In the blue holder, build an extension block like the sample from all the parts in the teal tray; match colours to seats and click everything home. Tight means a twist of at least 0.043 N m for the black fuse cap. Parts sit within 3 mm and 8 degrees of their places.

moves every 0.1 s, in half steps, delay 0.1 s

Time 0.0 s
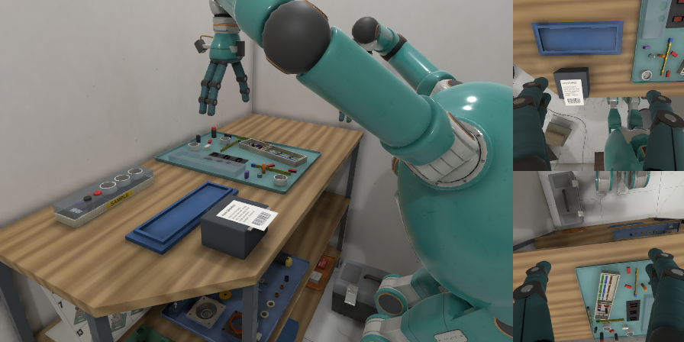C525 R580563499500600501445500416126t500425646i512574647m488574647e625520556 L485544436500600500554500584126t500575645i512426647m488426647e514506371

hold
B500500503
B502501511
B503502522
B505503534
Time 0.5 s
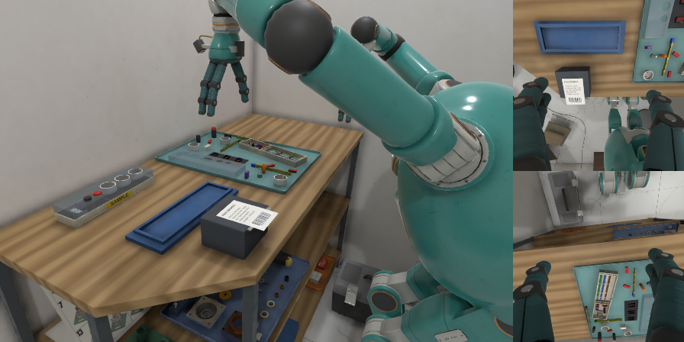C525 R578563498500600501447500415126t500425646i512574647m488574647e623520556 L485544433500600500553501585126t500575645i512426647m488426647e514506369

B506503545
B507504554
B508505561
B509506567
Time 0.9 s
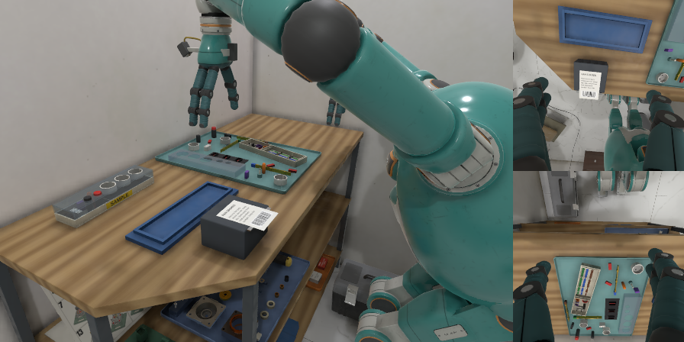C525 R564563490500600501460500408126t500425646i512574647m488574647e603520554 L481544412500600500540501592126t500575645i512426647m488426647e519506355

B510506573
B511506577
B511506579
B510507578
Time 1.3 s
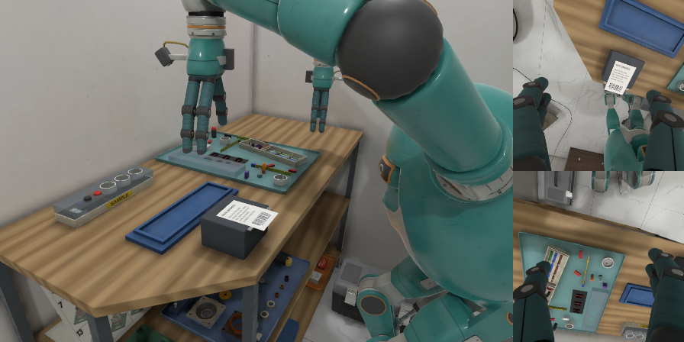C525 R546563473500600501481501402126t500425646i512574647m488574647e571520544 L482544379500600500519500598126t500575645i512426647m488426647e531506332

B510507577
B510506574
B509505569
B508505562
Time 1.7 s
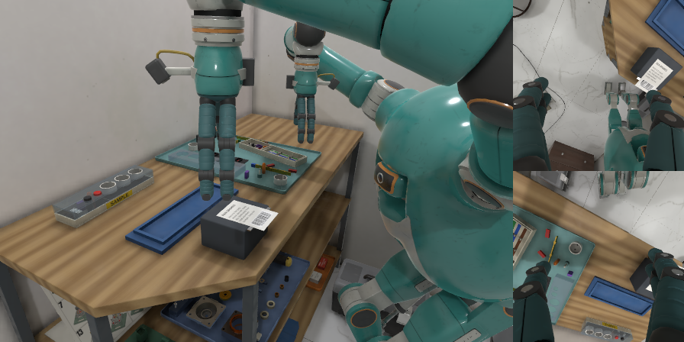C525 R531563452500600501504501400126t500425646i512574647m488574647e539520527 L490544346500600500496500600126t500575645i512426647m488426647e549506311

B507504555
B506504546
B505503536
B504502525
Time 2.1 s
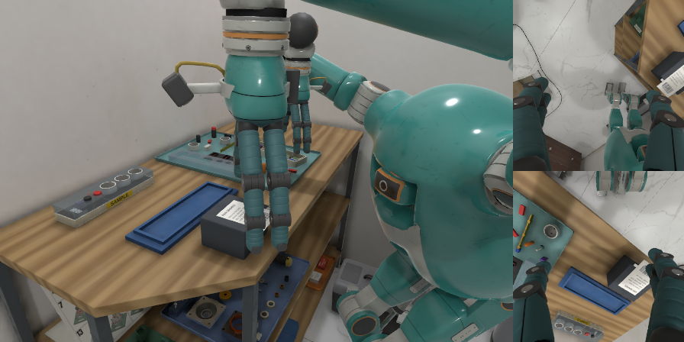C525 R524563436500600501520501402126t500425646i512574647m488574647e518520510 L500544325500600500480500598126t500575645i512426647m488426647e565506299

B502501514
hold
hold
hold
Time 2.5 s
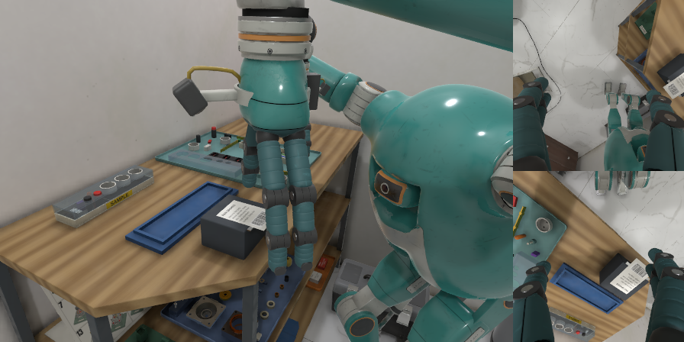C525 R523563432499600500523501403126t500425646i512574647m488574647e513520504 L503544320500600500477500597126t500575645i512426647m488426647e570506296

hold
hold
hold
B502498496
B503496491
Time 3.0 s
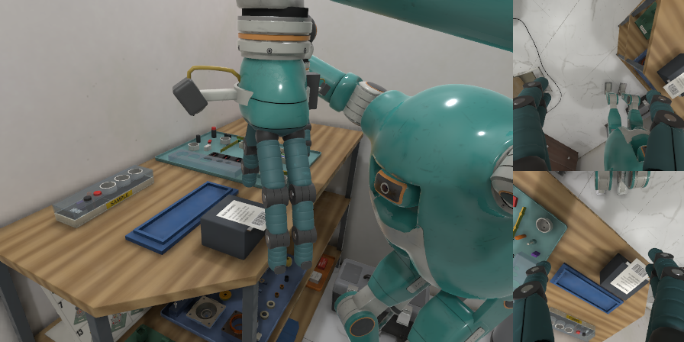C525 R523563432499600500523501403126t500425646i512574647m488574647e513520504 L503544320500600500477500597126t500575645i512426647m488426647e570506296

B504495491
hold
hold
hold
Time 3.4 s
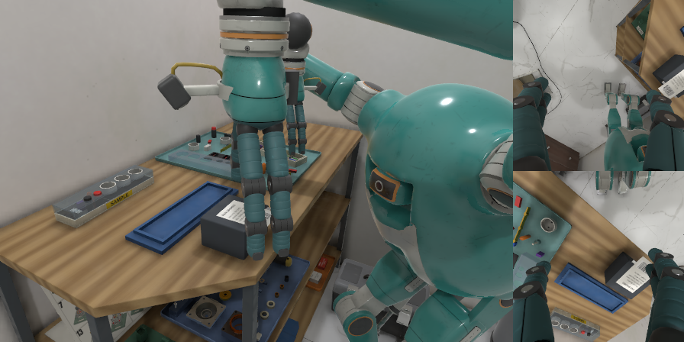C525 R521563436500600500521500402126t500425646i512574647m488574647e513520508 L499544324500600499479501598126t500575645i512426647m488426647e566506298

hold
hold
hold
hold
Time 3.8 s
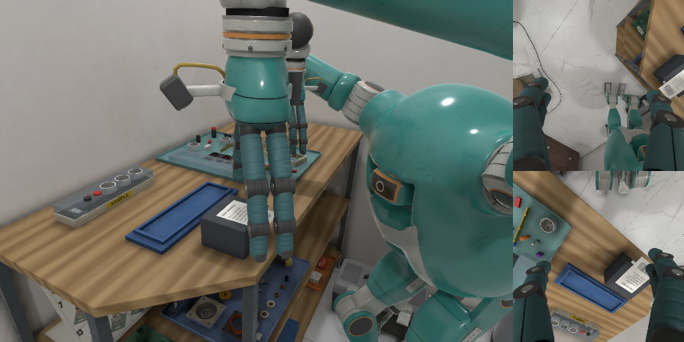C525 R521563435499600500521500402126t500425646i512574647m488574647e513520507 L500544324500600500479500598126t500575645i512426647m488426647e566506298

hold
R488504514t500507500i500493500m500493500
R475508532500502500500t500512500i500488500m500488500
R459512549500508500500t500511500i500489500m500489500
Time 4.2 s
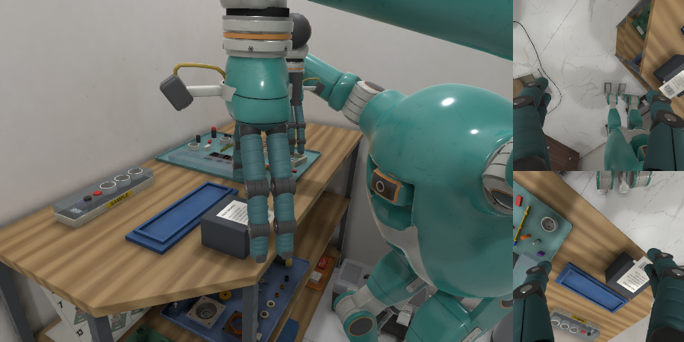C525 R520563437500600500521501402124t500429646i512570647m488570647e514520509 L500544324500600500479500598126t500575645i512426647m488426647e566506298

R451516560500514500500t500509499i500490499m500490499
R450520576500522500500t500507500i500489500m500489500
R455524587502528501500t500506500i500490500m500490500
R470526595502530501500t500506500i500495500m500495500
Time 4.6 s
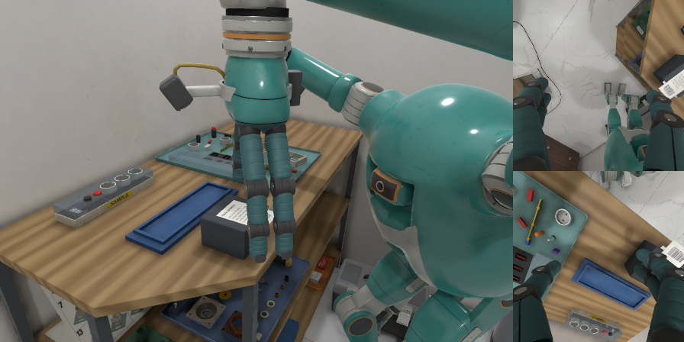C525 R510567451500600500508500400098t500441646i512556647m488556647e521525521 L500544324500600500479500598126t500575645i512426647m488426647e566506298

R481526598500530500500t500506500i500497500m500497500
R494524600499530502500t500506501i500492500m500492500
R503526600502530501500t500499500i500499500m500499500
R512526600502532501500t500501500i500498500m500498500
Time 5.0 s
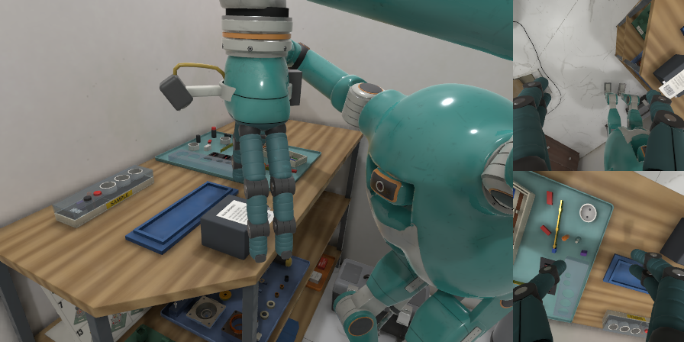C525 R507573473500600500486500401084t500447646i512549647m488549647e538528536 L500544324500600500479500598126t500575645i512426647m488426647e566506298

R516526600502532501500i500503500m500503500
R521524600500530500500e604502529
R521524599500530500500e601506522
R521526599500530500500
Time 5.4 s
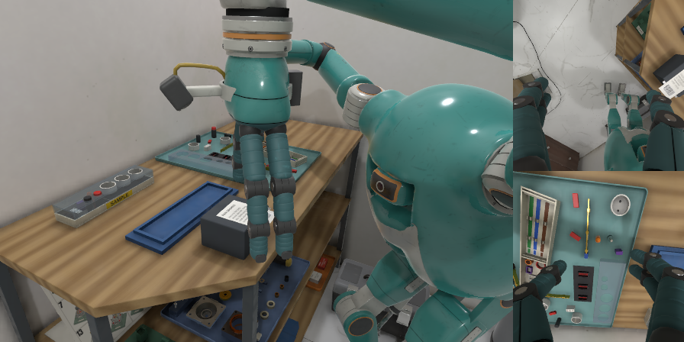C525 R510579494500600500463500407086t500447646i512550647m488550647e561528545 L500544324500600500479500598126t500575645i512426647m488426647e566506298

R523526600503532499500
R521526599502532501500
R522524597502530501500e572502496
R524524593502526501500e562502493
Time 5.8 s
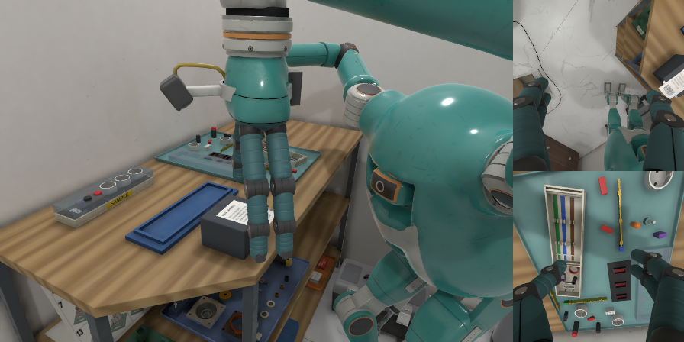C525 R515584516500600500442500418086t500447646i512551647m488551647e581528546 L500544324500600500479500598126t500575645i512426647m488426647e566506298

R525524583500520500500e553504493
R524524568500514500500
R518526552
R510528532503504499500
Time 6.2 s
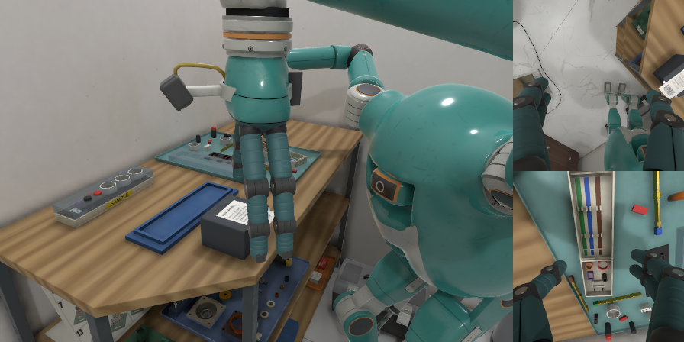C525 R520590532500600499432499427086t500447646i512551647m488551647e593529545 L500544324500600500479500598126t500575645i512426647m488426647e566506298

R503528515
R500518504
R500506500
hold
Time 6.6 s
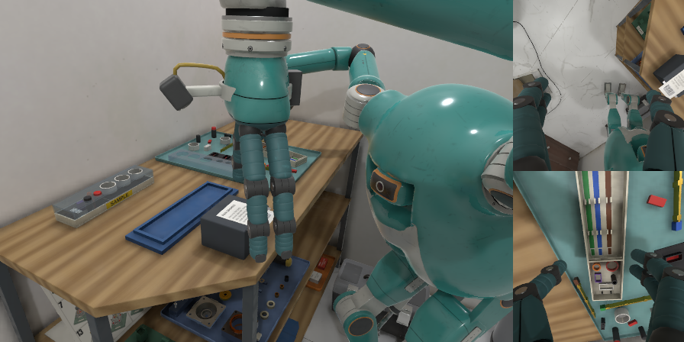C525 R521594535500600500431500428086t500447646i512551647m488551647e594528545 L500544324500600500479500598126t500575645i512426647m488426647e566506298

hold
R494522490500498500500
R489542483499496502500
R491546487e486508506
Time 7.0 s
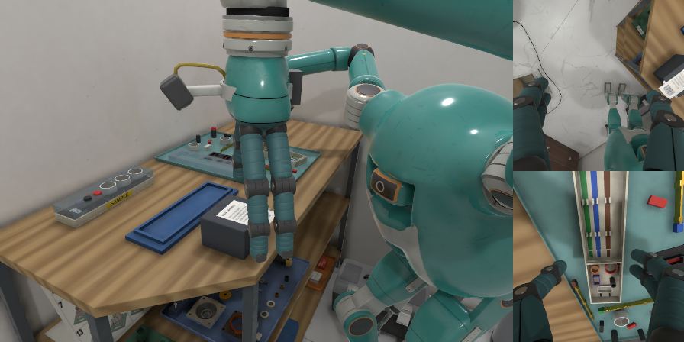C525 R520598534500600500432500427086t500448646i512551647m488551647e594528545 L500544324500600500479500598126t500575645i512426647m488426647e566506298

R498540495
R501532498500500500500
R502526501
R500518500
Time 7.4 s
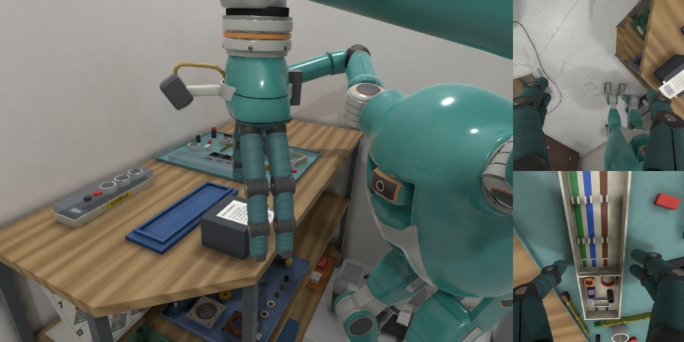C525 R520606533500600500432500427086t500448646i512551647m488551647e591529546 L500544324500600500479500598126t500575645i512426647m488426647e566505298

R500512500
R500508500
hold
hold
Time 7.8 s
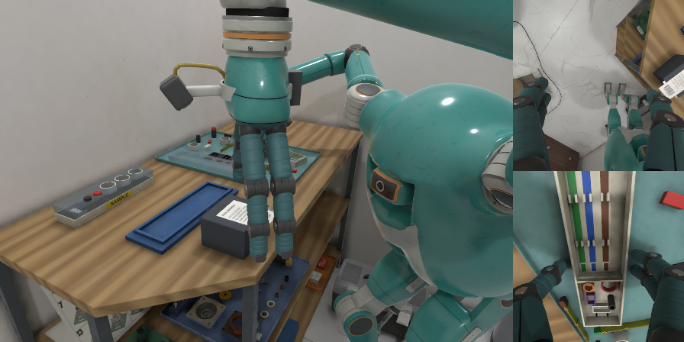C525 R520608533500600500432500427086t500448646i512551647m488551647e590529546 L500544324500600500479500598126t500575645i512426647m488426647e566505298

Rt500505500i500496500m500496500
Rt500513500i500489500m500489500
Ri500489500m500489500
Ri500495500m500495500
Rt500493500i500500499m500500499
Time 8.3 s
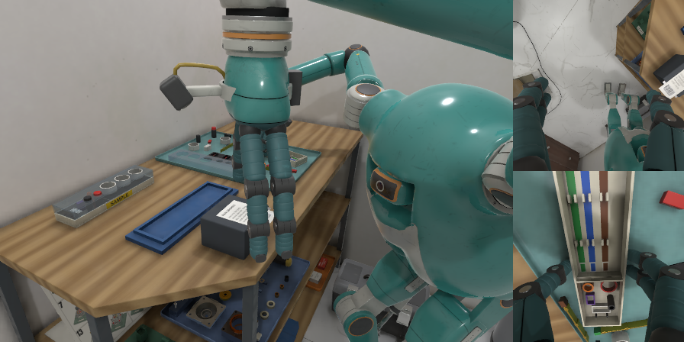C525 R520608533500600500432500427069t500457646i512543647m488543647e590529546 L500544324500600500479500598126t500575645i512426647m488426647e566505298

Rt500502499i500494499m500494499
Rt500512499i500487499m500487499
Rt500523496i500481498m500481498
hold
Rt500524495i500481497m500481497
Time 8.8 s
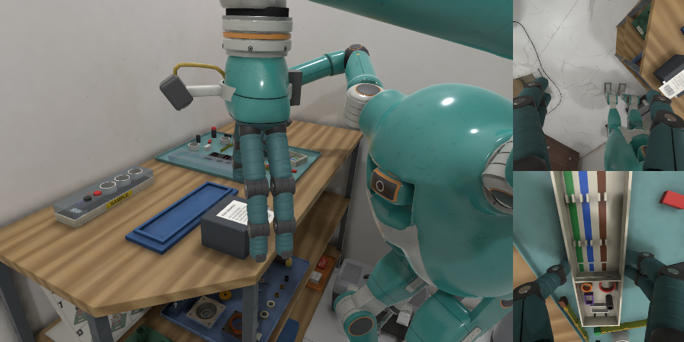C525 R520608533500600500432500427066t500456646i512540646m488540646e590529546 L500544324500600500479500598126t500575645i512426647m488426647e566505298

hold
Rt500523496
hold
R500496500
R500482500
R497464496
R489448481500496500500
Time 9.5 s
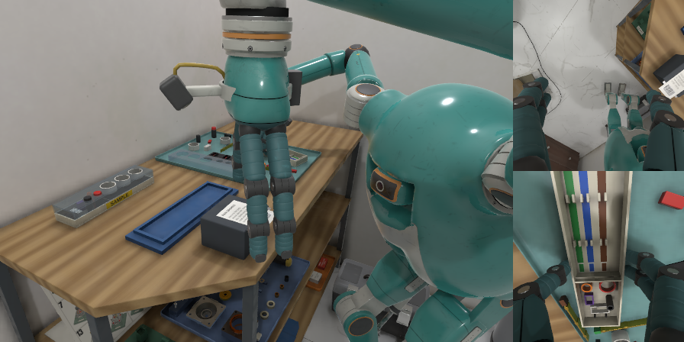C525 R520607533500600500432500427066t500456645i512540646m488540646e590529546 L500544324500600500479500598126t500575645i512426647m488426647e566505298

R479440462500490500500e482504504
R466444440498478499500e458508508
R454454423498466499500e436502507
R449468411498454499500e412504505
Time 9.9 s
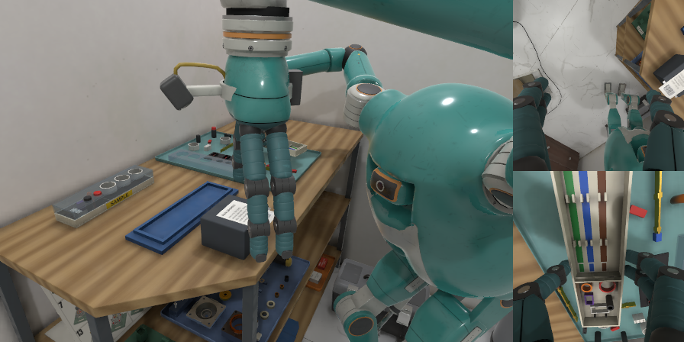C525 R515595525500600500439499421066t500456645i512540646m488540646e587529546 L500544324500600500479500598126t500575645i512426647m488426647e566506298

R445480405500448500500
R445488402497446501500
R446490403498446499500
R446488403498446499500
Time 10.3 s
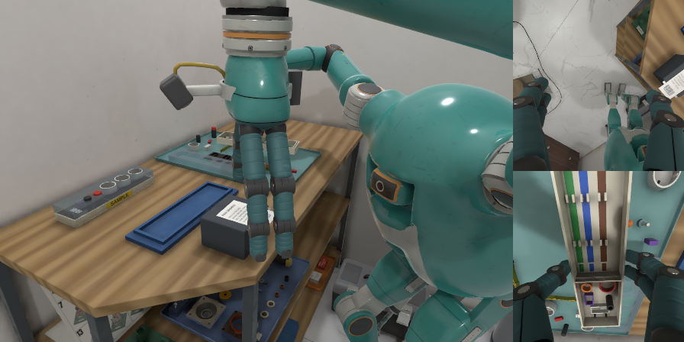C525 R504590505500600499471499404066t500456645i512540646m488540646e566529546 L500544324500600500479501598126t500575645i512426647m488426647e566506298

R445488402497446501500
R444488404497446501500
R445488405497446501500
R446488403498446499500
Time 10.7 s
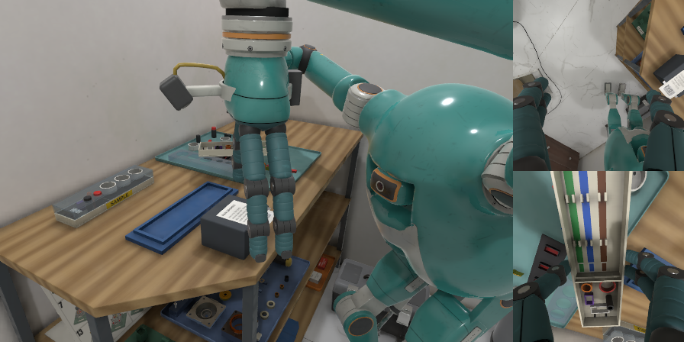C525 R492587484501600498512498401066t500456645i512540646m488540646e543530539 L500544324500600499479501598126t500575645i512426647m488426647e566506298

R446488403500446500500e407498432
R446492403500446500500
R445496405497446501500
R445500405497446501500
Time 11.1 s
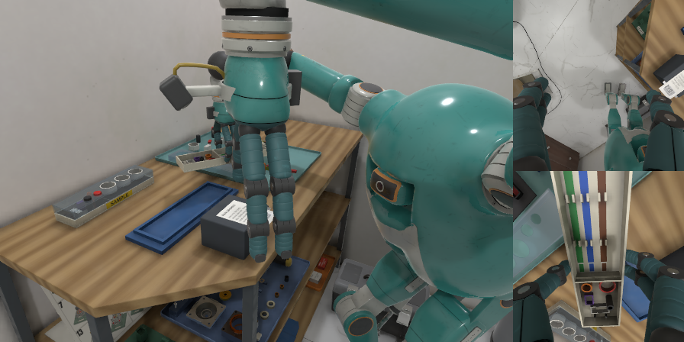C525 R480585463502600499551498414066t500456645i512540646m488540646e522530524 L500544324500600499479501598126t500575645i512426647m488426647e566506298

R445500405498446499500
R445500402500452500500
R445504405499458502500
R456520419499472502500e461514417
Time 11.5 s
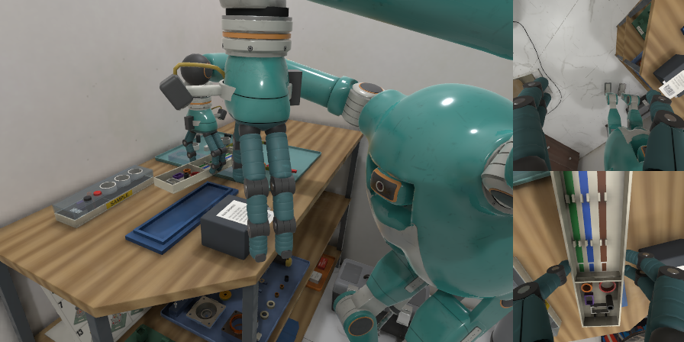C525 R468585443504600499580496440066t500456645i512540646m488540646e507533505 L500544324500600499479501598126t500575645i512426647m488426647e566506298

R467540438500486500500e476516438
R481556468e485522468
R493560492499500502500e494526495
R499552502e497524505
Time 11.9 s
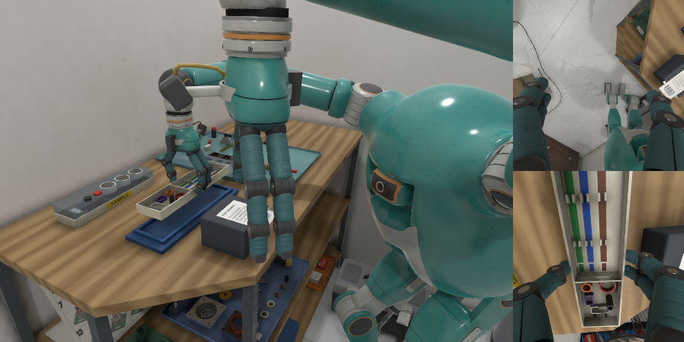C525 R461593429504600500587496452066t500456645i512540646m488540646e500537490 L500544324500600500479500598126t500575645i512426647m488426647e566506298

R502540501e499520506
R502520501e499506502
R500506500
hold
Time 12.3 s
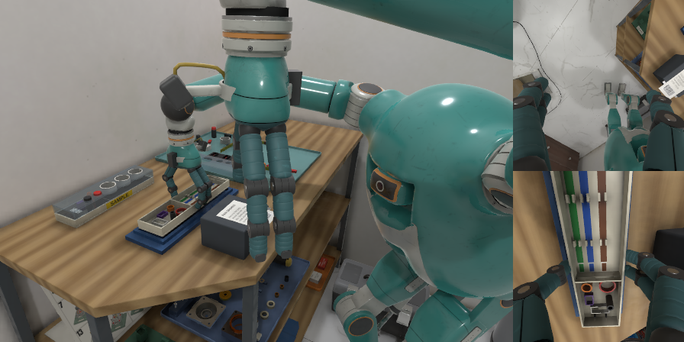C525 R461601429504600499587496451066t500456645i512540646m488540646e500541491 L500544324500600500479500598126t500575645i512426647m488426647e566506298

hold
R505496507
R510494512500498500500
R507494508
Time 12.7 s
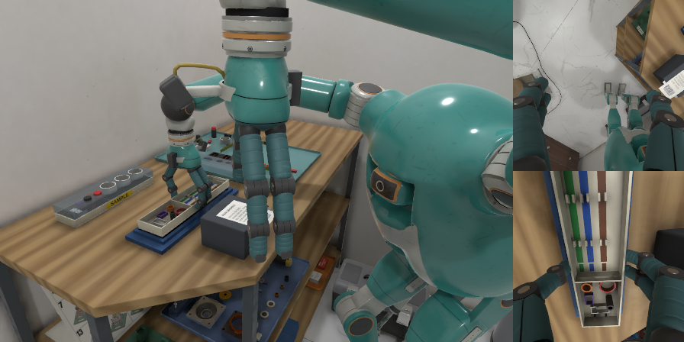C525 R461601429503600499587496451066t500456645i512540646m488540646e500541492 L500544324500600500479500598126t500575645i512426647m488426647e566505298

hold
hold
R499500502
R500500504498500499500
R500502504
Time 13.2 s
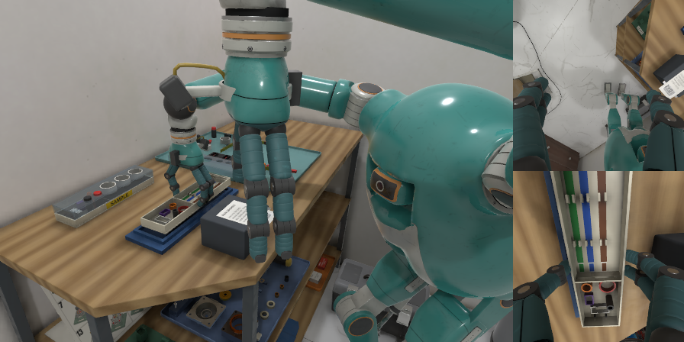C525 R462601431503600499588496452066t500456645i512540646m488540646e501540493 L500544324500600500479500598126t500575645i512426647m488426647e566505298

R499504502
R498504499
R496504498
R494504499
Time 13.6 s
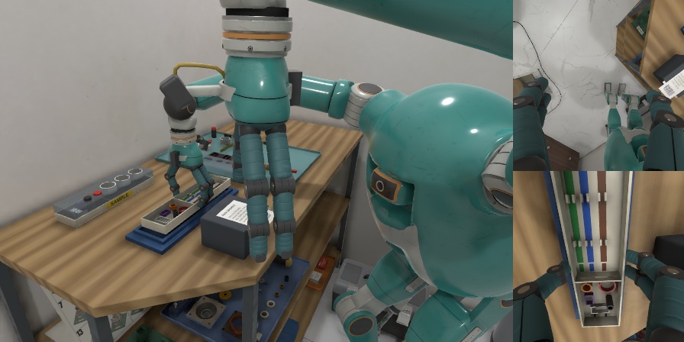C525 R462602431504600498588496452066t500456645i512540646m488540646e501541494 L500544324500600500479500598126t500575645i512426647m488426647e566505298

R494504499
R498504499501500503500
R503504499502500505500
R504502500
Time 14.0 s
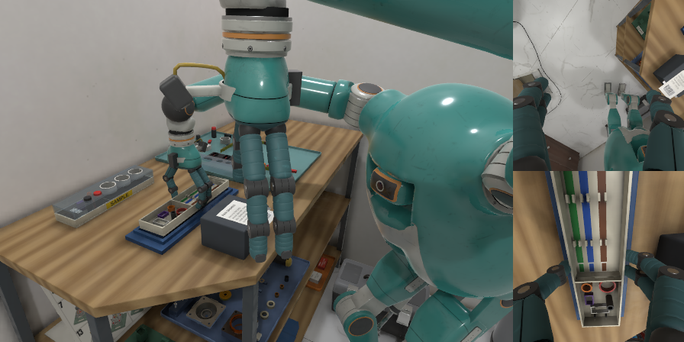C525 R461603431503600498588496452066t500456645i512540646m488540646e501541493 L500544324500600500479500598126t500575645i512426647m488426647e566505298

R504500500501500503500
R502500501501500503500
hold
hold
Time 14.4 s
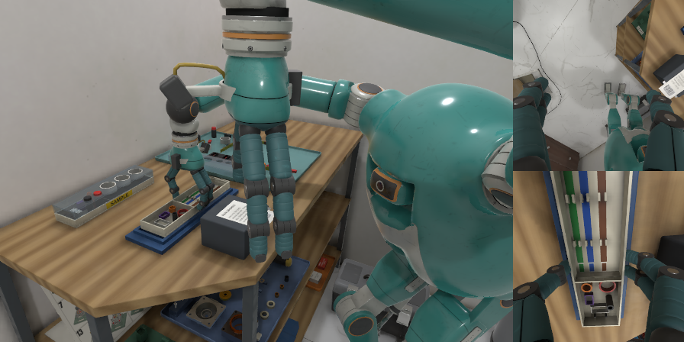C525 R461603431501600499588499452066t500456645i512540646m488540646e501541494 L500544324500600500479500598126t500575645i512426647m488426647e566505298

R500494500
R500488500
R502484501499500497500
R504484502499500493500
